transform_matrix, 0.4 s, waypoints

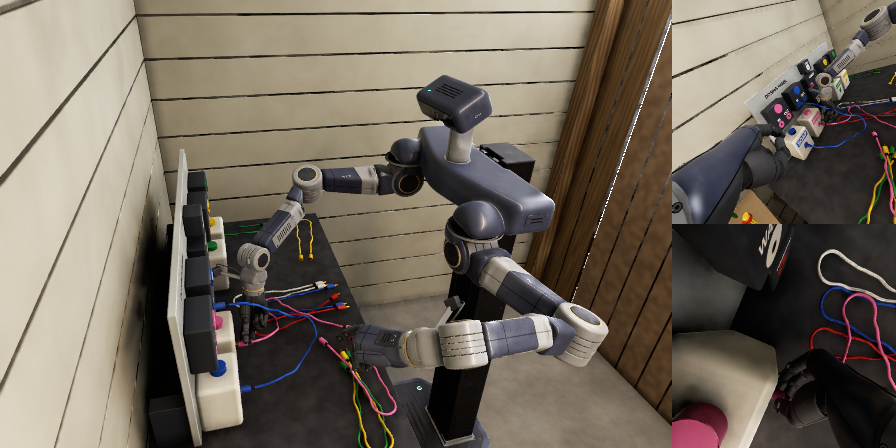R 616 32 66, 22 74 -64, -14 -62 -77, 7, tips 12 36 124, 25 58 126, 3 58 125, -10 43 56, -22 42 51. L 408 425 336, 13 -32 -94, -75 58 -30, 0, tips 32 -78 94, 29 -110 121, 5 -40 64, -10 -38 58, -22 -38 54. Base. Camera 639 1028 1014, -23 -83 -51, -97 25 2
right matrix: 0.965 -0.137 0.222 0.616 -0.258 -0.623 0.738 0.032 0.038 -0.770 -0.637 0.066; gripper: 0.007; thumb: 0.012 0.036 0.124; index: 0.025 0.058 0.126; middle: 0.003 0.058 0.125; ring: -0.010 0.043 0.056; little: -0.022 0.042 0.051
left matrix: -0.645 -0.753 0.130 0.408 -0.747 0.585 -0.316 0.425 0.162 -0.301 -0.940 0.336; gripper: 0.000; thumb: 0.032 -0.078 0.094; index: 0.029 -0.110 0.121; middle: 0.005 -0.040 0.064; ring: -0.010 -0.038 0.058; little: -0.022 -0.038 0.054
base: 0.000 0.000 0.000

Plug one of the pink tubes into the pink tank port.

right matrix: 0.964 -0.131 0.233 0.625 -0.263 -0.620 0.739 0.033 0.047 -0.773 -0.632 0.070; gripper: 0.000; thumb: 0.020 0.072 0.105; index: 0.020 0.038 0.117; middle: 0.005 0.040 0.116; little: -0.021 0.041 0.051
left matrix: -0.645 -0.753 0.129 0.409 -0.747 0.585 -0.315 0.425 0.162 -0.300 -0.940 0.335; ring: -0.010 -0.037 0.059
